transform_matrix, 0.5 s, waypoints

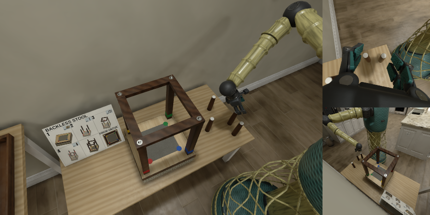R 235 -506 298, -61 -12 -78, 1 99 -15, 75. Base. Camera 688 198 1181, 4 -59 -80, -100 -8 1
matrix: -0.790 0.008 -0.613 0.235 0.100 0.988 -0.116 -0.506 0.605 -0.153 -0.782 0.298; gripper: 0.075
base: 0.000 0.000 0.000

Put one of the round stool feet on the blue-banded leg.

matrix: -0.639 -0.429 -0.638 0.189 -0.305 0.903 -0.302 -0.470 0.706 0.002 -0.708 0.144
